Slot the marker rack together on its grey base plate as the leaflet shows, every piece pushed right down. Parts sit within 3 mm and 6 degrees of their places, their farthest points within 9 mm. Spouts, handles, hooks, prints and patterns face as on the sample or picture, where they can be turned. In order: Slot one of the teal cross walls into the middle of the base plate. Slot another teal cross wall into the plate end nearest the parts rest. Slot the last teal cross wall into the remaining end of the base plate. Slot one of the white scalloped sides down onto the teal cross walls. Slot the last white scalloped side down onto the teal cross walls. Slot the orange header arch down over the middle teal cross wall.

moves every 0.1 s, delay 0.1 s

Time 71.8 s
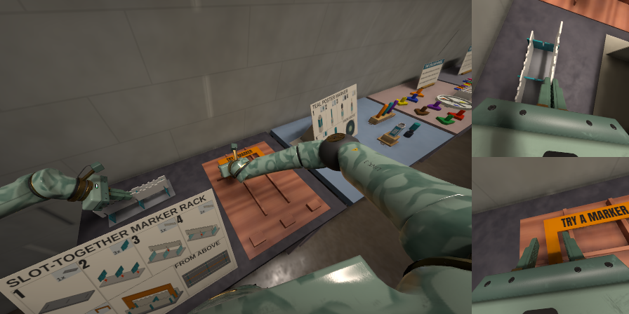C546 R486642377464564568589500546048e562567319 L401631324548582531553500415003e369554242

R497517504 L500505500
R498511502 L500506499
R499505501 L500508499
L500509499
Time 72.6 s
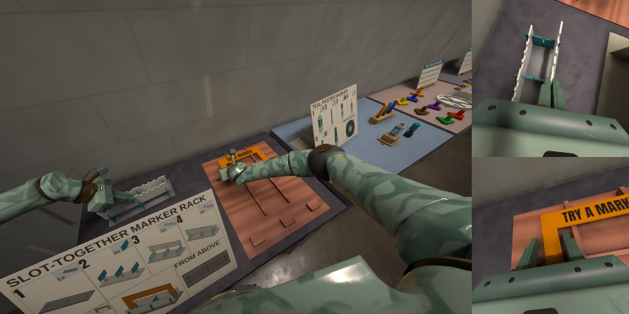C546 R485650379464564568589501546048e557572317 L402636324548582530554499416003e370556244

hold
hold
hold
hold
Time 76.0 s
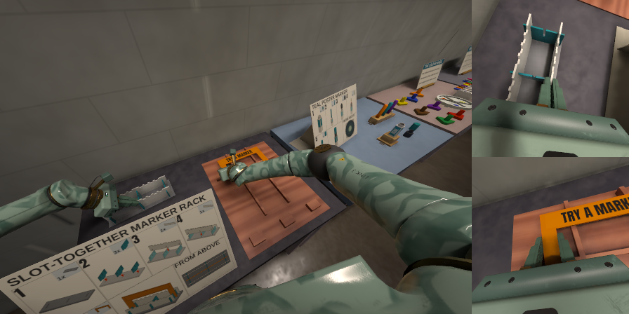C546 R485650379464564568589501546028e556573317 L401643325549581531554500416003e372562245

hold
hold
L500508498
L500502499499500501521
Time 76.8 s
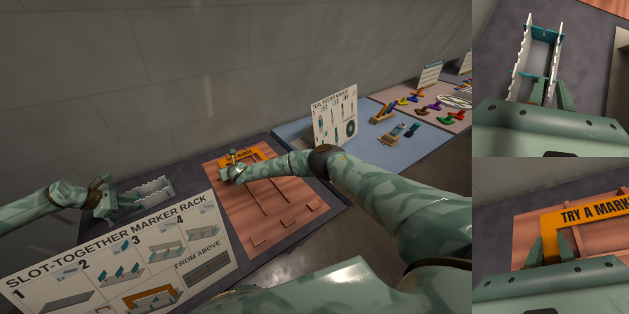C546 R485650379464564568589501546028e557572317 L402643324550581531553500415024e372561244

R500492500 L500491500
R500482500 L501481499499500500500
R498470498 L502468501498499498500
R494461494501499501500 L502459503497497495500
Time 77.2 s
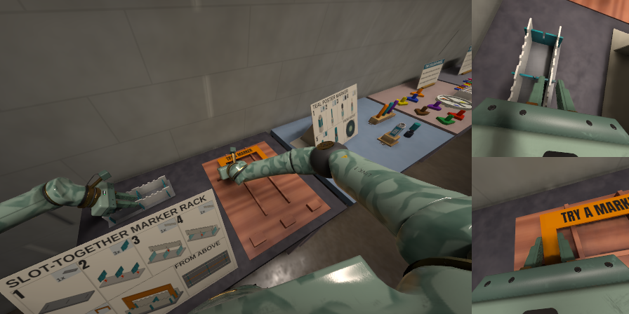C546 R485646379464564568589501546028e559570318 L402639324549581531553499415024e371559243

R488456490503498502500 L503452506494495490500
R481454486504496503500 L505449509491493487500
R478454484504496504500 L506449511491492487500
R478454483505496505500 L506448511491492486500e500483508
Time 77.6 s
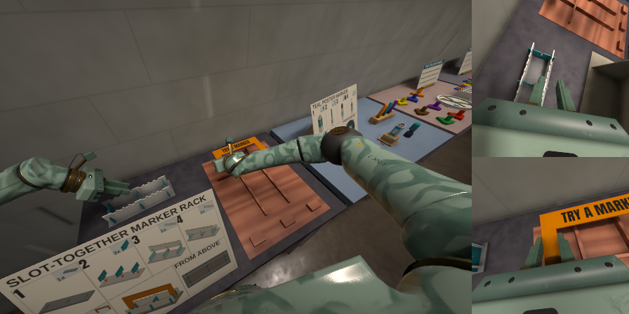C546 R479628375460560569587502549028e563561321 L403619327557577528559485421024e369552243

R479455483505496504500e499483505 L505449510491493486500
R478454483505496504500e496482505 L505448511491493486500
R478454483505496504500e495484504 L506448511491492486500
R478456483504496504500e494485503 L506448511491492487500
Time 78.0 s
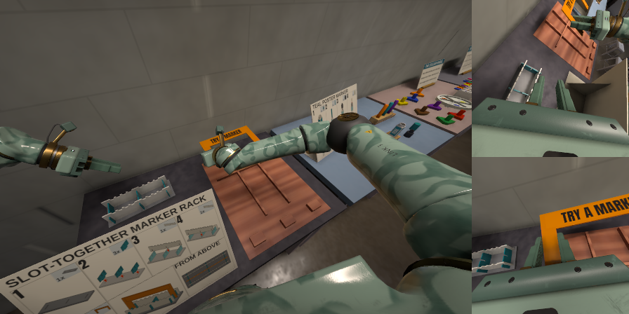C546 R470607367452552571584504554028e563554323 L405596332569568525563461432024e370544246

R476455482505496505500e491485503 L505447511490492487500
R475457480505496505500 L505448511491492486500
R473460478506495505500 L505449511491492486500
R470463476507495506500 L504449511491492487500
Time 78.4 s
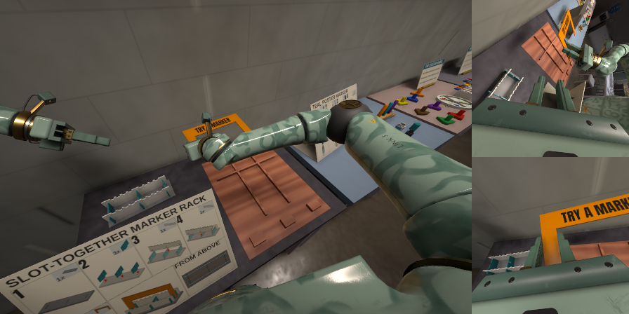C546 R459587358445544571580506559028e559547325 L407573337579556526560440448024e371538250

R467465473507494507500 L507452511492493487500
R467469472507494507500 L510461511493494489500
R465473470507493507500 L514479510495496493500
R462477468508493507500 L515495508498498497500
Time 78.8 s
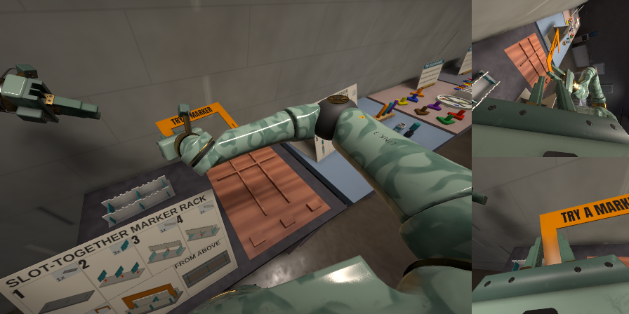C546 R445572347435531570575506566028e550545325 L410552343585544529552423463024e374534255

R461481467509493507500 L510501504
R461485466508493508500e467506491 L503501501
R463489468508493508500e469506490
R467493470507494507500e471507489
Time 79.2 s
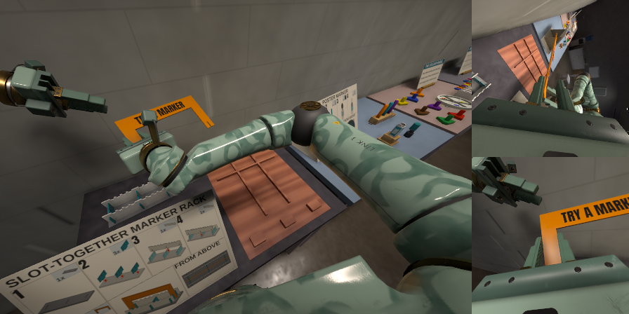C546 R428564333426515565566506575028e536548321 L415551345586543529551421466024e375534257

R475496477506495505500
R484497485504496503500
R493499492502498502500
R499500497
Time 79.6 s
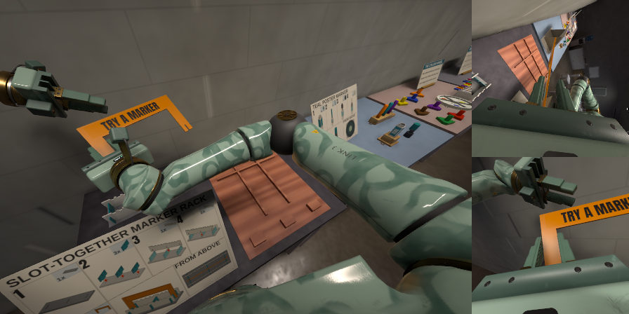C546 R416561323420504560560504580028e526550317 L415551345586543529551421466024e375534257

hold
hold
hold
L507504501
L514508504500499500500
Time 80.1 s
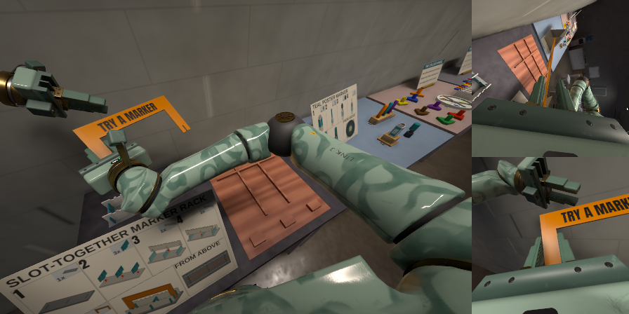C546 R415562322420503560560504580028e525551317 L415551345586543530551421465024e375534257

L520510507
L523511507500500501500
L520509506
L513505504
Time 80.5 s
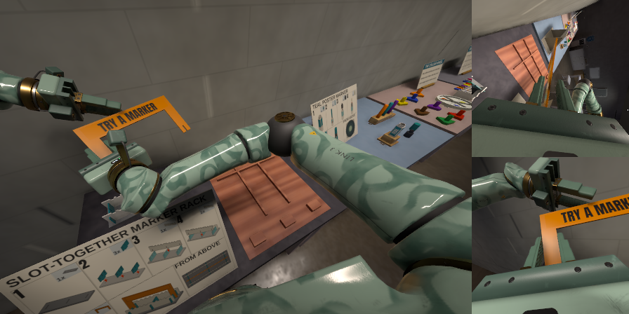C546 R415562322420503560560504580028e525551317 L423556348585543530552422466024e376536259

L506502501
hold
L500500499
L501500500500499500476
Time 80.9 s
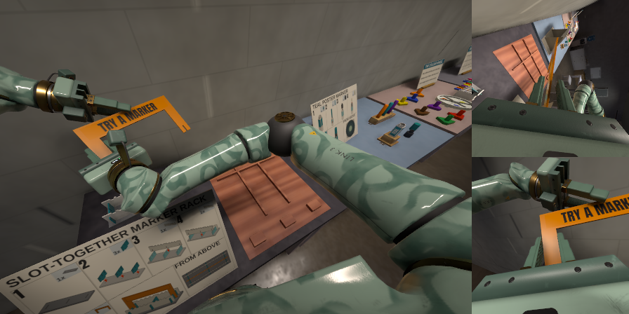C546 R415562322420503560560504580028e525551317 L426557349585543530552422466024e377537260

hold
L500499499
hold
hold
hold
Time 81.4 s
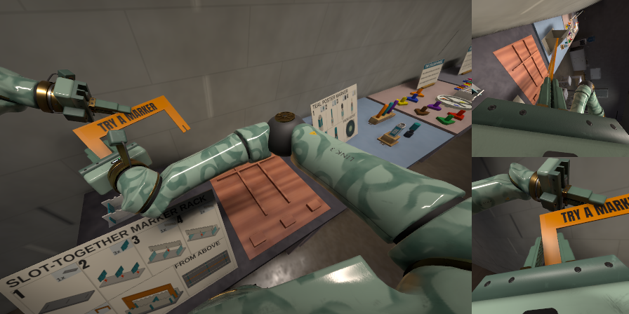C546 R415562322420503560560504580028e525551317 L426558349585543531552422466002e376537259

R500499500500500500520
hold
hold
hold
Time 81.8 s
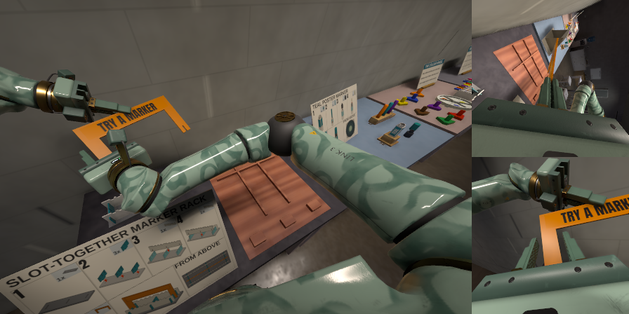C546 R415562322420503560560504580048e525550317 L426558349585543531552422466002e376537259

R504500497500500500540
R510499492500500500540
R519499487500500499511 L499502499501501501500
R529499481499501499500 L497507497503502503500
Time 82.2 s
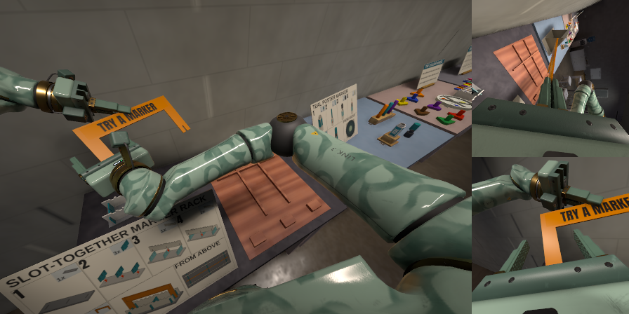C546 R418561320420503559560504580088e526551317 L426558349585543531552422466002e376537259

R533499483495503497500 L494513494506503505500
R530500492491504493500 L489519492509505507500
R528503498488505490500 L485525491511506510500e494503490
R526506500487506489500e510499503 L485528490512506511500
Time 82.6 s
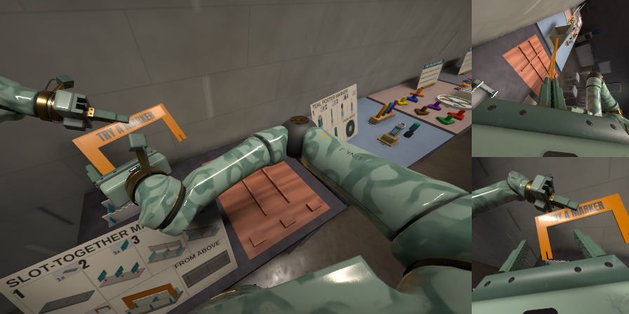C546 R432562314423515562563507577090e534554320 L422565346582548530557431454002e375539257

R525512501487506489500 L484528490513506511500
R525521501487506489500 L484528489513507511500
R525531500487505489500 L484528490513507511500
R525539500487505490500 L484529490513507512500
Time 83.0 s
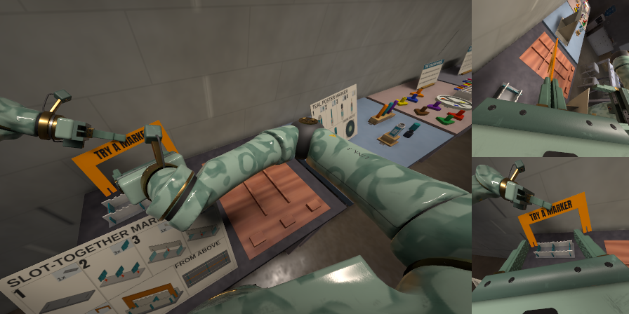C546 R443569315433539563571511570090e538556321 L415578342577555532561452436002e372542252

R524543500488506490500 L484529490513506512500
R522542499489505491500 L484528490513506511500
R518535499491504493500 L483528490513507511500
R513526499493503494500 L483528490512507511500
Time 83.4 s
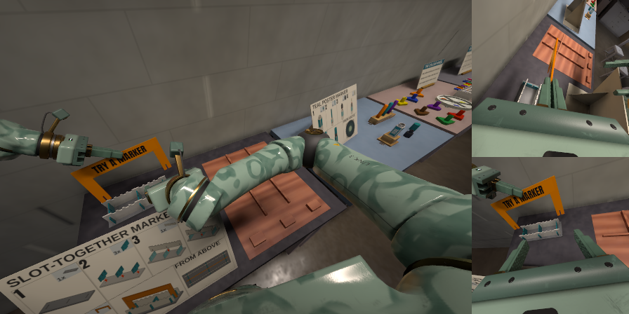C546 R453588315444559558577512562090e544563320 L407591337570561537559478423002e370546246

R508515500 L486530491511506510500
R503506500 L488535493509504509500
L492532495506503506500
L496524498
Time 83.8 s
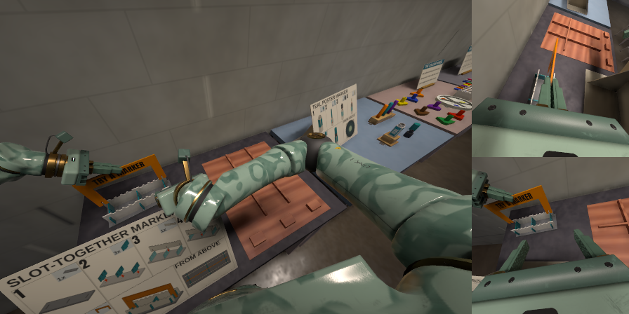C546 R456594315447563557579512560090e547566319 L401606334565565540554499416002e368551242

L499514500501500500500
L501505500
hold
hold
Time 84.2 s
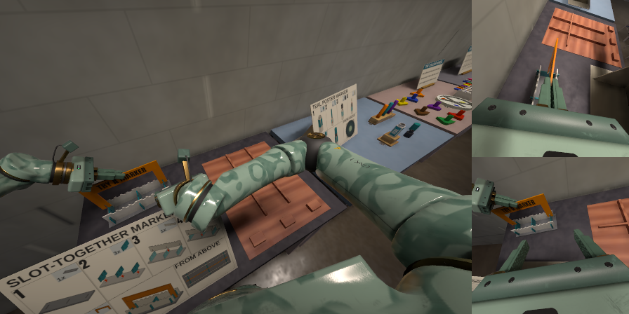C546 R456594315447563557579512560090e547566319 L401611334565564541553500415002e369554242

hold
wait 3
L500502498
L499504497
L499503498
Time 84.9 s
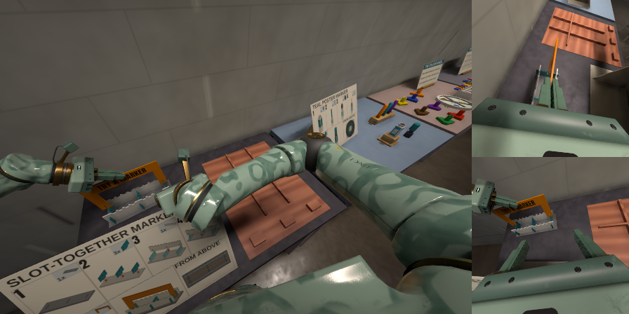C546 R456594315447563557579512560090e547566319 L401612333565564541553500415002e369554241

hold
hold
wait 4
L500501499
L500503499
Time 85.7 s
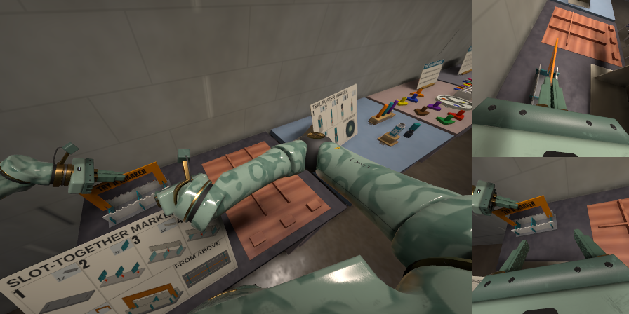C546 R456594315447563557579512560090e547566319 L401612333565564541553500415002e369555241

L501504499
L501505499
L500505499
L500505500
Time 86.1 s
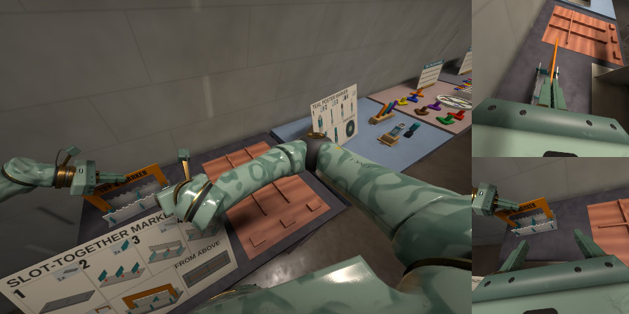C546 R456594315447563557579512560090e547566319 L401615333565564541553501415002e369555241

L500504499
hold
hold
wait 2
L499504499
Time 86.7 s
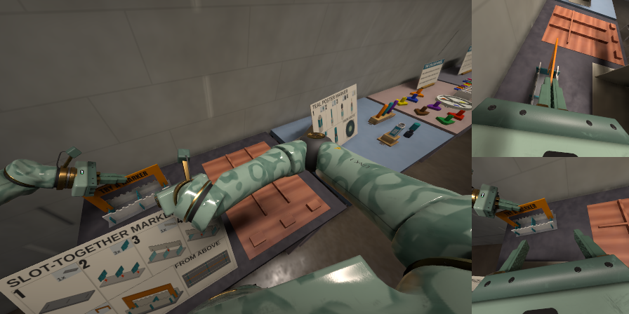C546 R456594315447563557579512560090e547566319 L401616333565564542553501416002e370556241

L499507499
L499508499
L500507499499500501500
L500505499
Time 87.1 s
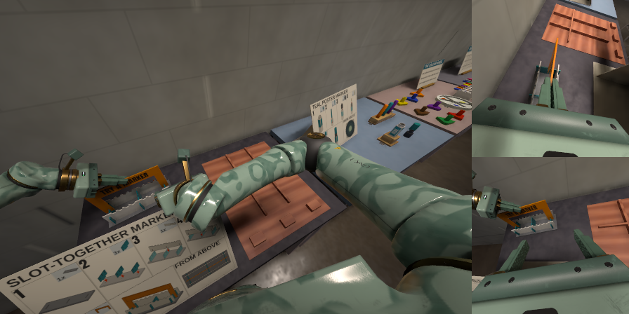C546 R456594315447563557579512560090e547566319 L400618333565564541553501415002e370557242

L500504499
L499505499
L499505499
L499506499
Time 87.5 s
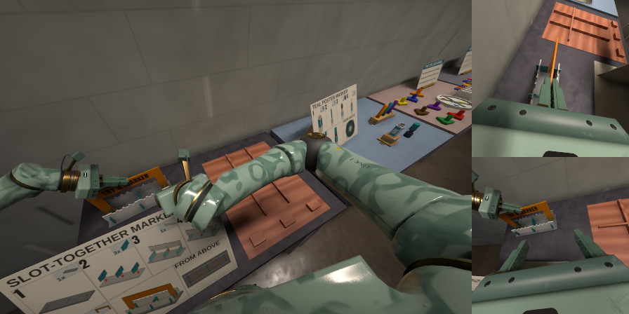C546 R456594315447563557579512560090e547566319 L401619333565564541553501415002e370558242

L499508499
hold
hold
hold
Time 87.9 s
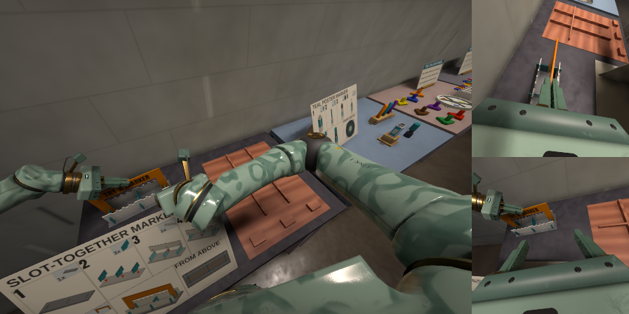C546 R456594315447563557579512560090e547566319 L401621333565564541553501415002e371559243

L500508499
L500515499
L500518498498499500500
L500517498
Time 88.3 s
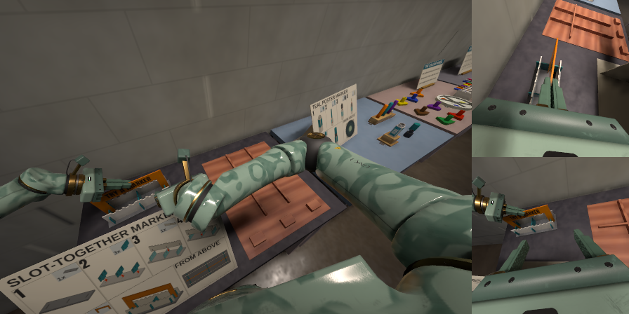C546 R456594315447563557579512560090e547566319 L401624333565564541554501416002e372560243

R500500500499500499500 L500518497498500501500
hold
hold
hold
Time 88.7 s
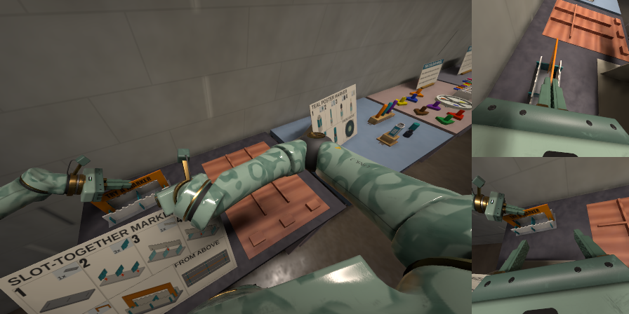C546 R456594315448564556579512560090e546565320 L400624333565564542554501416002e371561245

L500510498
L500503499498500501521
L500502500
hold
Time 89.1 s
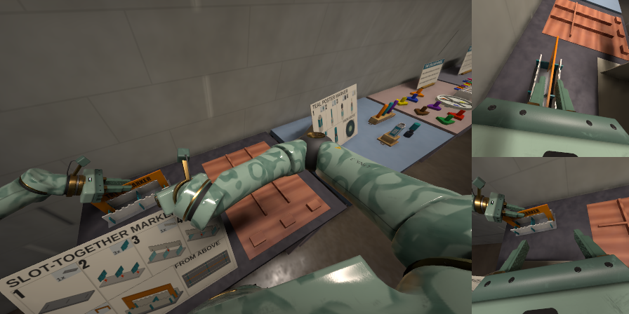C546 R456594315448564556579512560090e547565319 L401625332564565541554500416023e372561243

hold
L501498499
hold
L500499500
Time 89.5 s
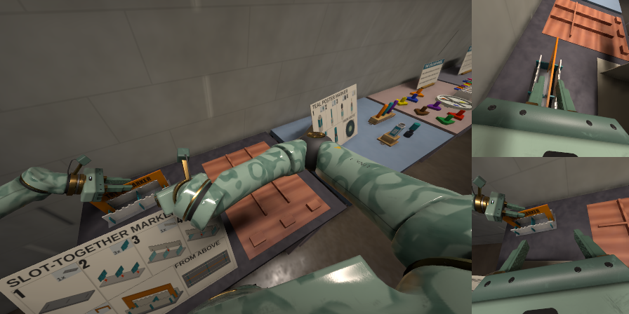C546 R456593315448564556579512560090e547565319 L401624333564565541554500416023e372560244

L500493499
L500485499e495489498
L498477498
L494469496500500500531
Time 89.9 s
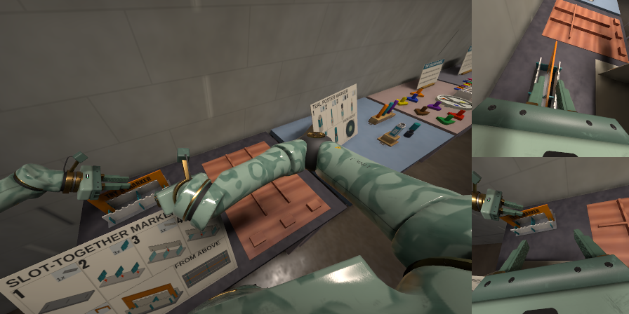C546 R456593315448564556579512560090e547565319 L401620332564565541554500416023e371558243

L487465491
L481464486
L478464485
L478465485
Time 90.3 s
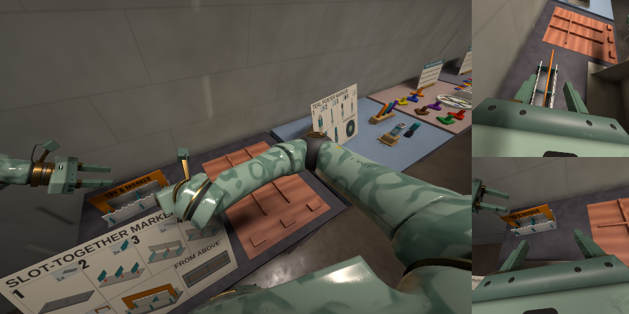C546 R456593315448564556579512560090e547565319 L394604328564565541554500416054e367550237

L479468486
L482473487
L487479490
L491486494
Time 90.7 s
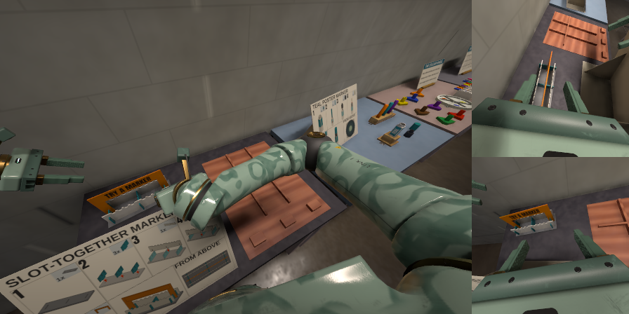C546 R456593315448564556579512560090e547565319 L385591322564565541554500416054e364544230

L495493497
L499498499
hold
hold
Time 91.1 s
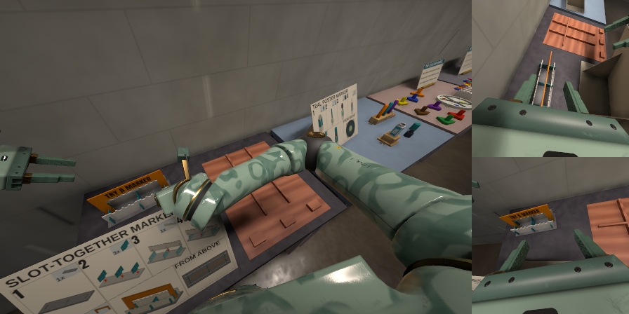C546 R456593315448564556579512560090e547565319 L383589321564565541554500416054e364543228

hold
hold
hold
hold
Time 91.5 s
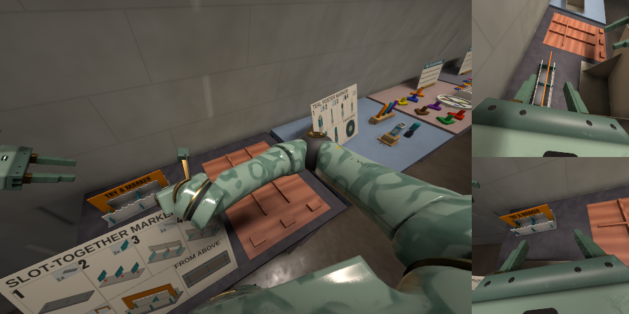C546 R456593315448564556579512560090e547565319 L383589321564565541554500416054e364543229

hold
hold
hold
hold
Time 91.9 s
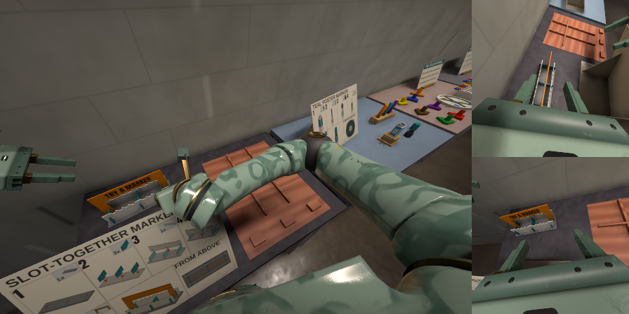C546 R456593315448564556579512560090e547565319 L383589321564565541554500416054e364543229

done
